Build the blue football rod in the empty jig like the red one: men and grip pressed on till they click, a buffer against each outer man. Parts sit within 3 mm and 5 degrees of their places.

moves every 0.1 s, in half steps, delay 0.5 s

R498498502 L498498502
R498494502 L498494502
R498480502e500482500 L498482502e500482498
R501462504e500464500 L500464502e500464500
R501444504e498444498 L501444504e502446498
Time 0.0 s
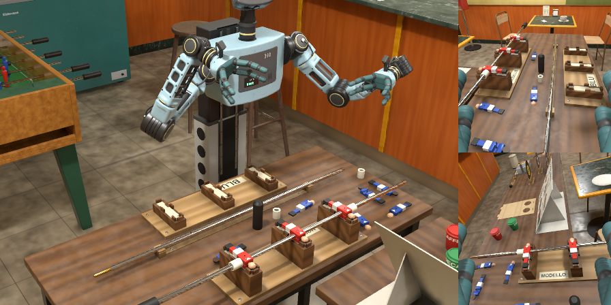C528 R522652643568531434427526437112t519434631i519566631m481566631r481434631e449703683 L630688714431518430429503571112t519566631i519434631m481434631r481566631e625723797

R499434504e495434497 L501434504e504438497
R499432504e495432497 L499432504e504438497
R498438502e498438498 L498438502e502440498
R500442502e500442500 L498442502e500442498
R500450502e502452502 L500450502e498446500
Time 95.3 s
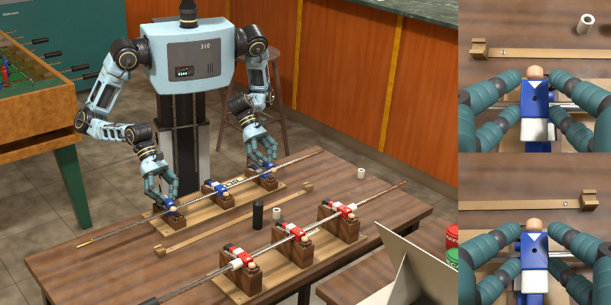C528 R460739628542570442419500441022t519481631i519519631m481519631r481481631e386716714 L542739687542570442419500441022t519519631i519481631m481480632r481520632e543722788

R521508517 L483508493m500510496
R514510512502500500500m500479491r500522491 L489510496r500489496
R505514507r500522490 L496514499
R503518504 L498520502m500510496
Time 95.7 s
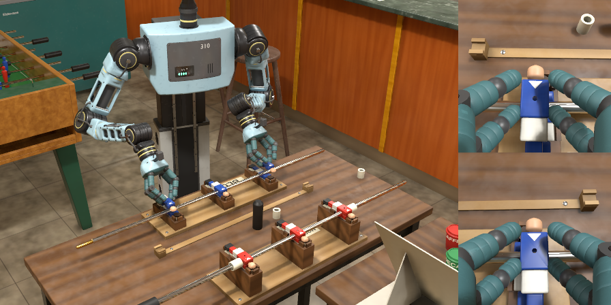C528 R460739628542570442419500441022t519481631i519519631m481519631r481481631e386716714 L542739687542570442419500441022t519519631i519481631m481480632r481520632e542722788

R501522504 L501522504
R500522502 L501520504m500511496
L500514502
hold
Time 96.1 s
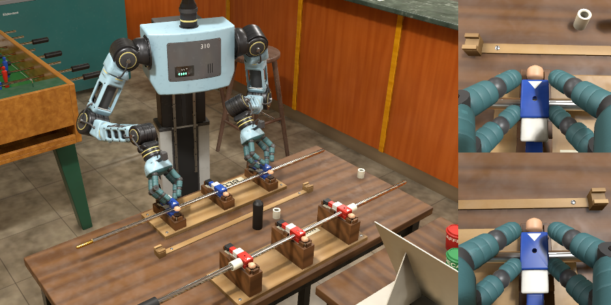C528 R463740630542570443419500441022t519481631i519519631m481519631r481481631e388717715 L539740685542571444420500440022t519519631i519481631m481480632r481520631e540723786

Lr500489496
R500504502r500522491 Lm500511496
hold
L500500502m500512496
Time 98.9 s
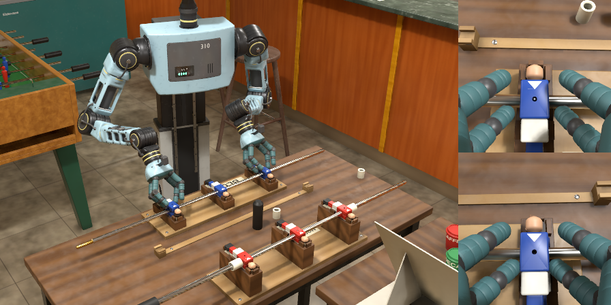C528 R463744630542571443419501441039t519472631i519528631m481521629r481479629e389718716 L540744686542571444420500440040t519528631i519472631m481473631r481527631e540723787

R498480502 L500480502
R498464502m500502500 L501462504
R493462495r500499500 L507458507
R487470486 L518466509
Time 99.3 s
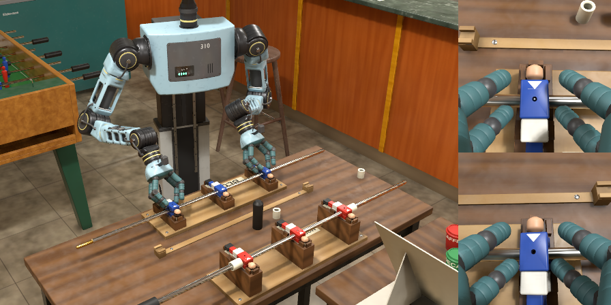C528 R463744630542571443419501441039t519472631i519528631m481523630r481477630e389718716 L539744686542571444420500440040t519528631i519472631m481472631r481527631e540723787

R477484476 L533482514500500500500
R472494468 L542494517
R477504474 L533506516
R487510486 L520510511e519492515
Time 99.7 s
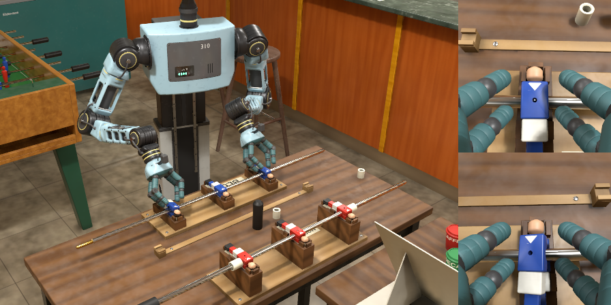C528 R463741630542571443419501441039t519472631i519528631m481527631r481473631e389718716 L540742686542571444420500440040t519528631i519472631m481472631r481527631e540723786

R495510497 L509510506
R498506500
hold
hold
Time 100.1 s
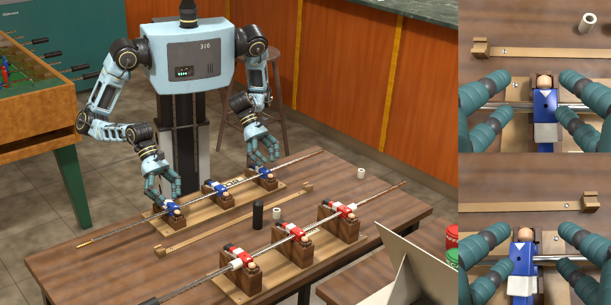C528 R460738626542571443419501441039t519472631i519528631m481528631r481472631e387716713 L543738687542572444420500440040t519528631i519472631m481472631r481527631e541722788

hold
L498504502
L498508502
L498512502
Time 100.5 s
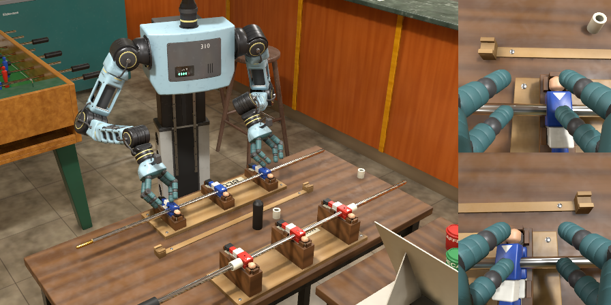C528 R458740624542571443419501441039t519472631i519528631m481528631r481472631e387716713 L546740688542572444420500440040t519528631i519472631m481472631r481527631e544721790

L500514502
L500514502
L501516504
L502520502r500501501
L503522504r500502501
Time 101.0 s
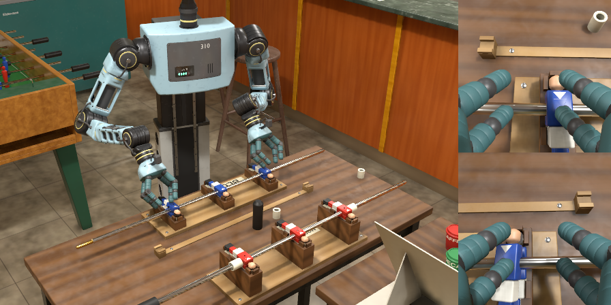C528 R458740624542571443419501441039t519472631i519528631m481528631r481472631e387716713 L546740688542572444420500440040t519528631i519472631m481472631r481527631e544721790

L503522504
hold
Lr500503502
hold
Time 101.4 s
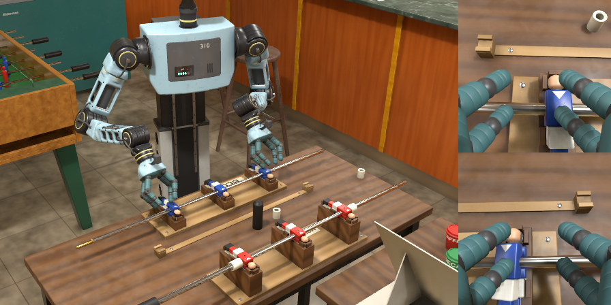C528 R458739624542571443419501441039t519472631i519528631m481528631r481472631e387716713 L546741688542571443420499440040t519528631i519472631m481472631r481527630e544721790

hold
R502504500 Lr500504503
R502508500
R502512500
R502514500 Lr500505503
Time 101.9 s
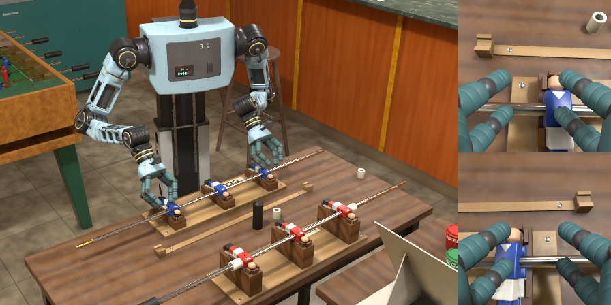C528 R458740624542571443419501441039t519472631i519528631m481528631r481472631e387716713 L546742688541571442420497440040t519528631i519472631m481472631r481527630e544721791

R502514502
R502518500
R500522500r500499501 Lr500505502
R500526498 L500522500
Rr500498502
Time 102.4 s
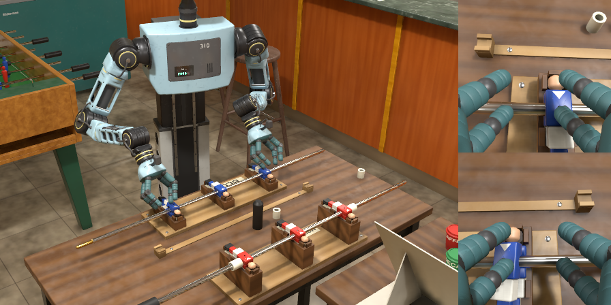C528 R458740624542570443419501441039t519472631i519528631m481528631r481472631e387716713 L546741688541571442420497440040t519528631i519472631m481472631r481527631e544721791

Rr500497502
hold
Rr500496503
Rr500495503
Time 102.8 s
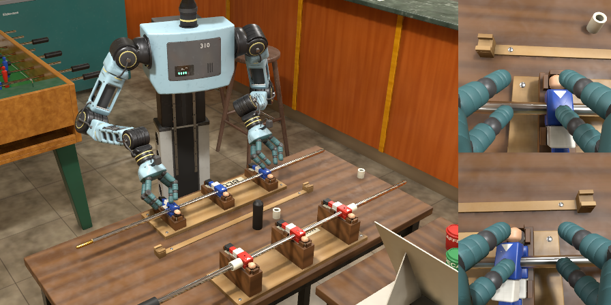C528 R459741625543570443419502442039t519472631i519528631m481528631r481474630e387716713 L546741689541570442420497440040t519528631i519472631m481472631r481528631e544721791

hold
Rr500494503 Lr500504501
R500528498
R500530498r500493503
R500532498
Rr500492503
R497534496
Rr500491503
Rr500490503
hold
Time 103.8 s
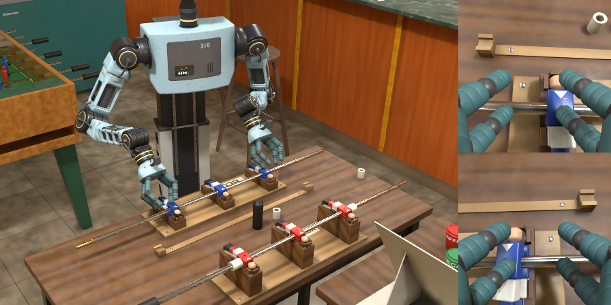C528 R459741625544569443419503442039t519472631i519528631m481528631r481474630e387716714 L546741689541570442420497440040t519528631i519472631m481472631r481528631e543721791

Rr500490503 Lr500503501
Rr500490503
R500534498r500489504
R500536498 Lr500502502
hold
R502538498r500488503
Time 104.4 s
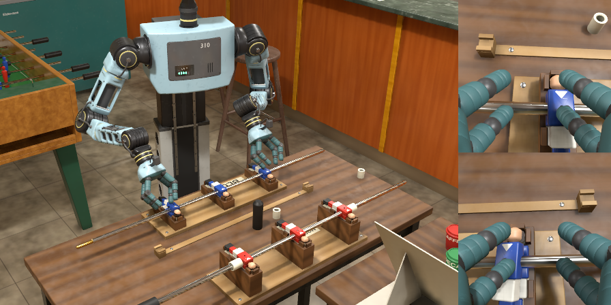C528 R459741625544569443419503442039t519472631i519528631m481528631r481474630e387716714 L546741689541570442420497439040t519528631i519472631m481472631r481529631e543721791

hold
hold
Rr500488503
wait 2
R501532496t500499500i500501500m500501500r500486503 L500512498
R501524496 L500502498r500502501
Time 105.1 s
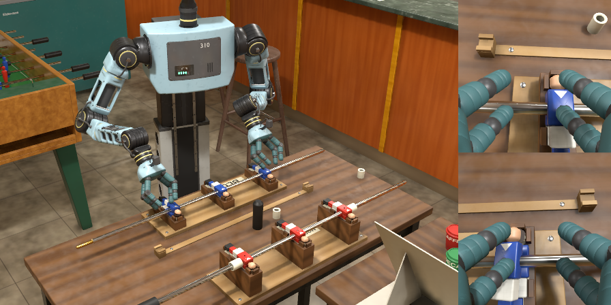C528 R458741625544569443419504442039t519472631i519528631m481528631r481473631e387716714 L546741689541570442420497439040t519528631i519472631m481472631r481528631e543721791

R501512496r500485502 L503484491
R502496498 L511464482e504510467
R507478503495500509500 L532446460e510514443
R514458510492500510500 L553440444500500498500r500499499e518514428
R525446526485500519500r500505499 L579442439497500496500r500498499e528508428
R533452539481498528500r500510498 L598446446495500497500e538502438
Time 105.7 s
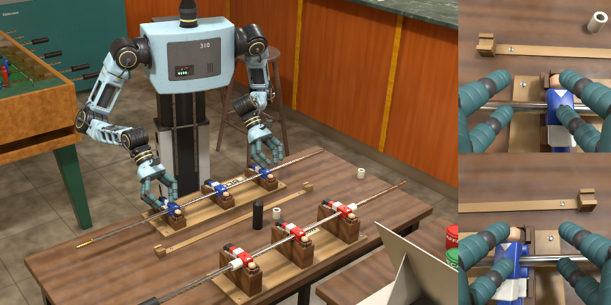C528 R458741625544570443419503442041t519472631i519528631m481529631r481472631e387716714 L546741689541571443420498440040t519528631i519472631m481472631r481529632e543721791

R534476543478498534500r500511498 L595458465e540496461
R529502540478500536500 L578470480496500499500
R519518527482500527500e513506502 L548482494
R511522518489500518500 L522492500498500498500
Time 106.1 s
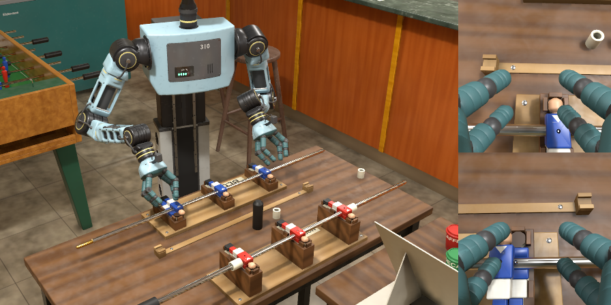C528 R459737625541571442419499441041t519471631i519528631m481529631r481459633e388717713 L551734682542571444420500440040t519528631i519472631m481472631r481529632e544723784

R504516510
L500500502
hold
hold
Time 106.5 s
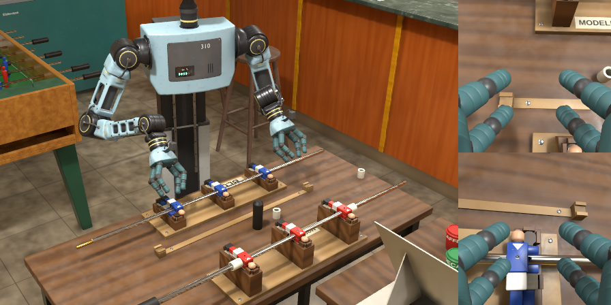C528 R464733630530570435421480442041t519471631i519529631m481529631r481469631e391718712 L564727676542570443420500440040t519528631i519472631m481472631r481528631e550723775

hold
hold
hold
R498502500
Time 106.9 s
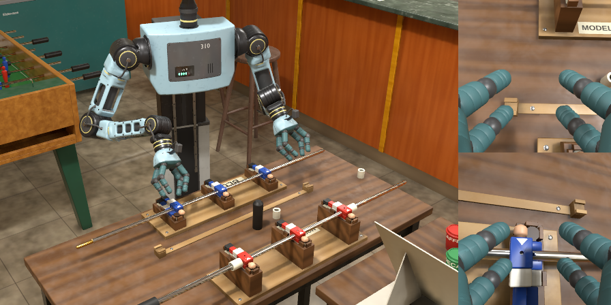C528 R465736632525569432423471443041t519471631i519529631m481529631r481471631e391718712 L567726676543569442420500440040t519528631i519472631m481472631r481528631e551723775

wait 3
R500502502503500495500
R500504502506500489500
R500508500513500479500
R500512500518500473500
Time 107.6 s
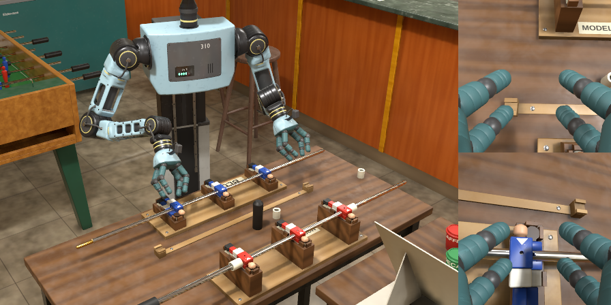C528 R465736632525569432423471443041t519471631i519529631m481529631r481471631e391718713 L567726676543569442420500440040t519528631i519472631m481472631r481528631e551723776

R502516500519500468500
R502518500519500470500
R502524500514500477500
R500528502510498486500
R500528502
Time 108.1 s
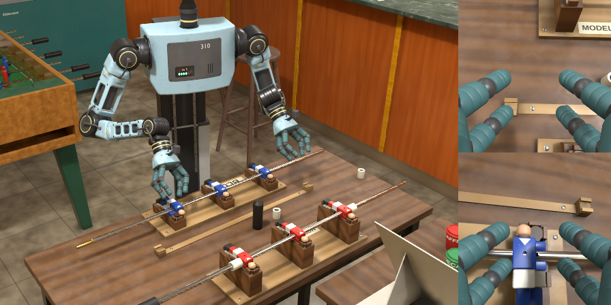C528 R465737632529570435421479442041t519471631i519529631m481529631r481471631e391718713 L567726676543569442420500440040t519528631i519472631m481472631r481528631e551723776

R500524502
R500516502500500498500
hold
hold
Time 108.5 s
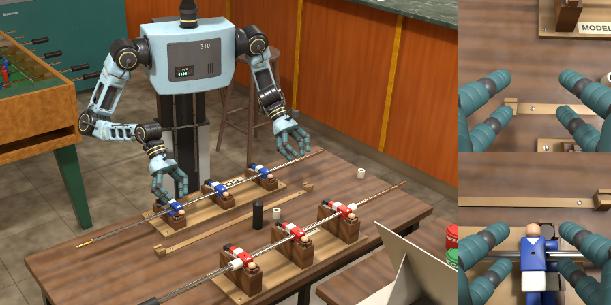C528 R466740632539571441420496441041t519471631i519529631m481529631r481471631e389718715 L567726676543569442420500440040t519528631i519472631m481472631r481528631e551723776

hold
hold
Rt500505500i500494500m500495500r500510500
hold
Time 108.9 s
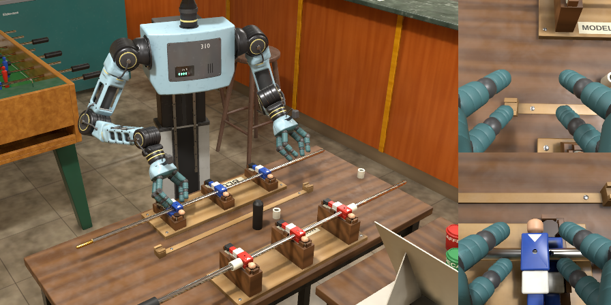C528 R466744632542571443420500440041t519471631i519529631m481529631r481471631e389718716 L567726676543569442420500440040t519528631i519472631m481472631r481528631e551723776

Rt500506500i500494500m500495500r500505500
Rt500506500i500494500m500495500r500504500
Rm500495500
Rt500502500m500499500
Rt500505498i500492497m500492498r500509497
Rt500501500i500499500m500497500r500502500
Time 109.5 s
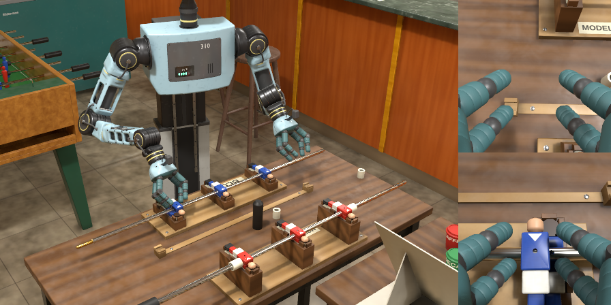C528 R466745632542570443420500440034t519475631i519525631m481526631r481477631e389718717 L567726676543569442420500440040t519528631i519472631m481472631r481528631e551723776

R498496502i500501500m500496500
R498488500t500498501m500496500
R494482499
R488480492m500496499
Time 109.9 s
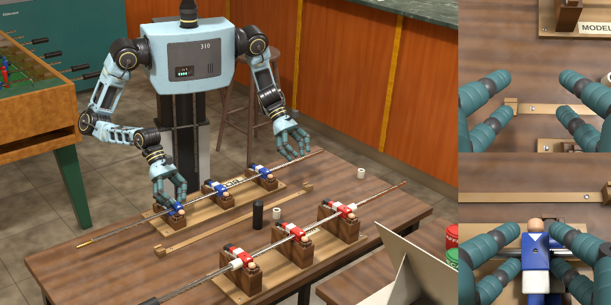C528 R466745632542570443420500440023t519480631i519520631m481522631r481480631e389718717 L567726676543569442420500440040t519528631i519472631m481472631r481528631e551723776

R482484489500502500500m500495499r500503499
R479488487
R482492491r500504499
R489496494
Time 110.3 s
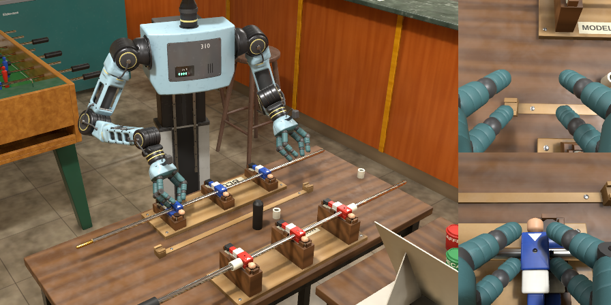C528 R466744632542570443420500440021t519481631i519518631m481521632r481479632e389718716 L567726676543569442420500440040t519528631i519472631m481472631r481528631e551723776

Rm500495499r500505498
hold
Rr500505498
Rm500495498r500506498
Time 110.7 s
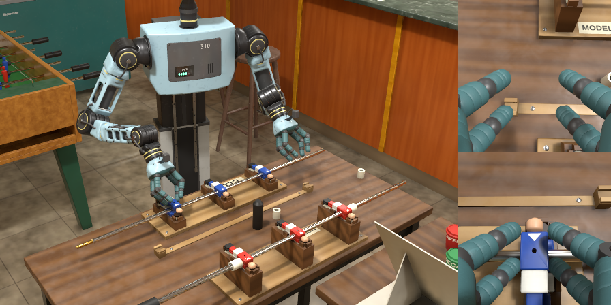C528 R464741630542570443419500441022t519481631i519519631m481520632r481479632e388717715 L567726676543569442420500440040t519528631i519472631m481472631r481528631e551723776

hold
R500502502500502502500m500494498
R500504502502504502500
R500508502r500506499
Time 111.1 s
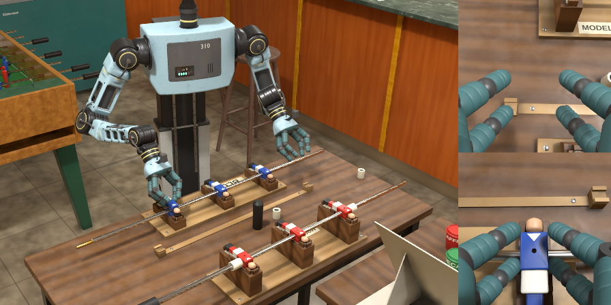C528 R462741629542570443419500441022t519481631i519519631m481520632r481479631e387717715 L567726676543569442420500440040t519528631i519472631m481472631r481528631e551723776

R500512502r500507499e500500498
R500514502
R498514502m500493498
Rr500507498
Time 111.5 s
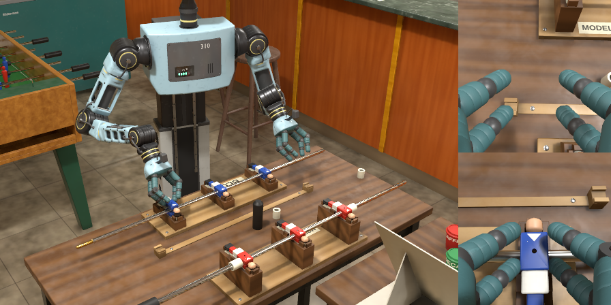C528 R462741629541571443419499441022t519481631i519519631m481520631r481480631e387717715 L567726676543569442420500440040t519528631i519472631m481472631r481528631e551723776

hold
R500502502r500508498
hold
hold
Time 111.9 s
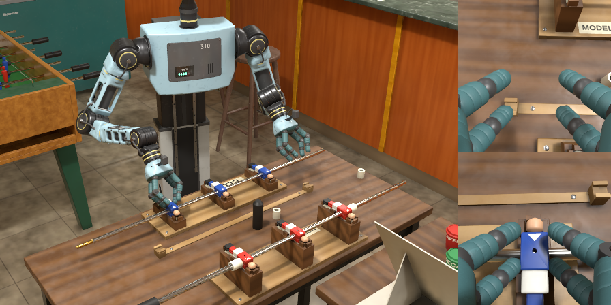C528 R462743629540571443418500442022t519481631i519519631m481520631r481480632e388717715 L567726676543569442420500440040t519528631i519472631m481472631r481528631e551723776

Rt500491500i500509500m500502498r500498498
Rm500504498r500496498
Rm500505498r500495498
Rm500505500r500495500
Rm500504501r500495501
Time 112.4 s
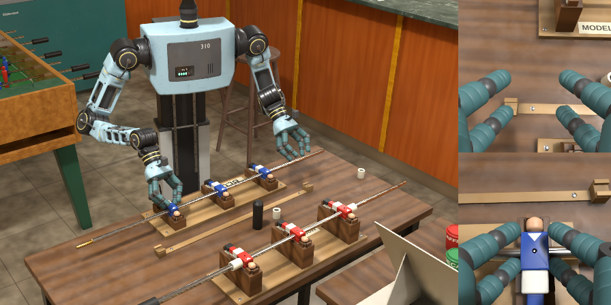C528 R462744629540571443418500442022t519481631i519519631m481520631r481480632e388717715 L567726676543569442420500440040t519528631i519472631m481472631r481528631e551723776

Rm500503501
Rm500502501
hold
hold
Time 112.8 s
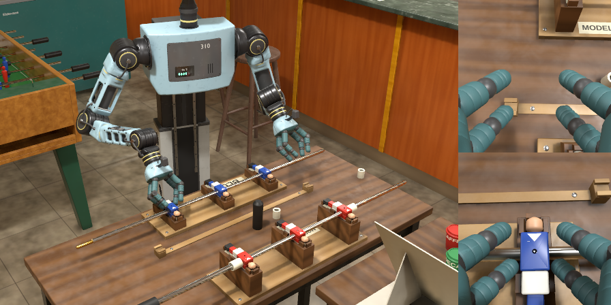C528 R462744629540571443418500442038t519472631i519527631m481524630r481476630e388717715 L567726676543569442420500440040t519528631i519472631m481472631r481528631e551723776

hold
hold
R500498502
R500496502
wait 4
R498480502
R498462500
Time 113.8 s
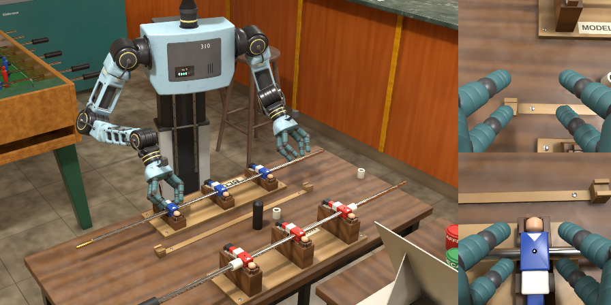C528 R462744629540571443418500442040t519472631i519528631m481528631r481472631e388717715 L567726676543569442420500440040t519528631i519472631m481472631r481528631e551723776

R493456495
R487466486
R477480476
R472494468
R477504474
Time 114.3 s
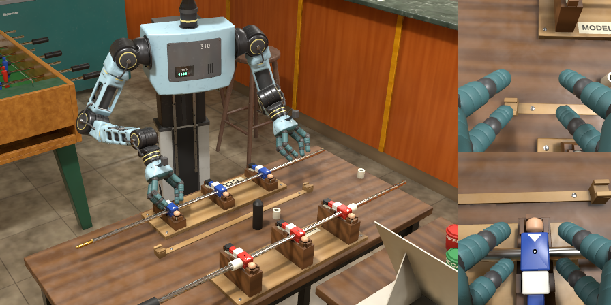C528 R462744629540571443418500442040t519472631i519528631m481528631r481472631e388717715 L567726676543569442420500440040t519528631i519472631m481472631r481528631e551723776

R485510484
R495510497
L500498502
hold
